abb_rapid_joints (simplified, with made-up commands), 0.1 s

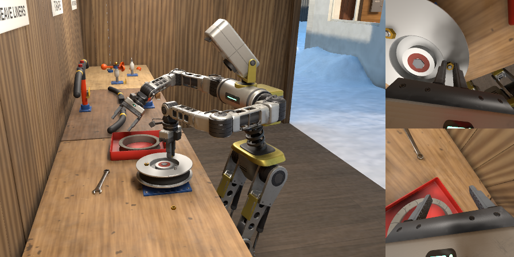R joints 95 73 -97 111 -120 51 -5, 541 -330 170, 71 5 -71, 58 -61 54, 90. L joints 88 14 -90 92 -92 90 -158, 422 -4 104, 0 0 -100, -84 -55 0, 17. Torso joints 421. Base. Camera 1026 1362 753, -44 -84 -33, -89 46 0
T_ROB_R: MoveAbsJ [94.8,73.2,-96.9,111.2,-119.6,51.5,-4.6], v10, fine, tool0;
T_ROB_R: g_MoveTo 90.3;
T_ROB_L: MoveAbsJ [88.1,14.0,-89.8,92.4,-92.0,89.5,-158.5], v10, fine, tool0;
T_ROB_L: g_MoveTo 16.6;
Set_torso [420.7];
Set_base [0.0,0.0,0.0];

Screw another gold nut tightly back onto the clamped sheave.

T_ROB_L: g_MoveTo 31.6;
Set_base [-0.1,-0.1,0.0];
